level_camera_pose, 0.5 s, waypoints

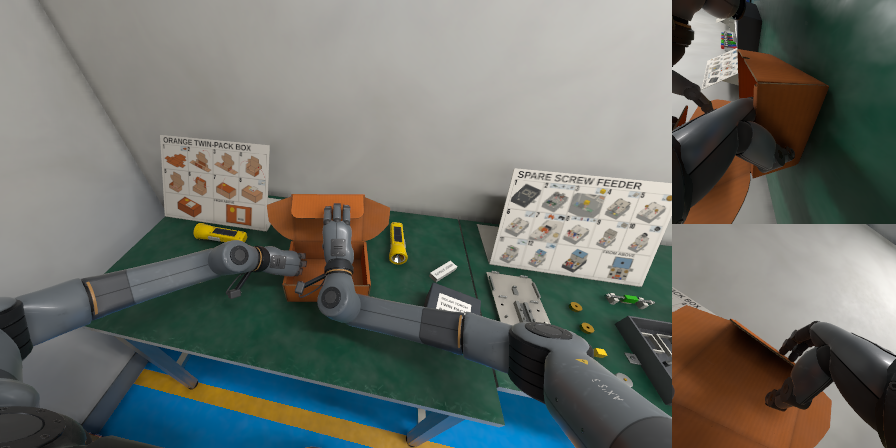R -8 456 491, 1 39 92, 1 -92 39, 61, tips 16 7 124, 27 84 125, 6 84 124, -16 86 121. L -133 604 467, 2 74 67, -99 -7 11, 4, tips 17 -36 123, 24 -58 123, 6 -56 124, -13 -54 120. Base. Head 9 43. Camera 1443, 0 68 73, 100 0 0
R498614373501539592501408539061t500500500i500500500m500500500r500500500 L467651367502574567401493511004t500500500i500500500m500500500r500500500 B500500500 E500500

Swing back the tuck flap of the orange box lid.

R498599371502563578501422563063i500502500m500502501 L467652367502574567401493511000t503479492i499513494m500508496r500501499 E501500
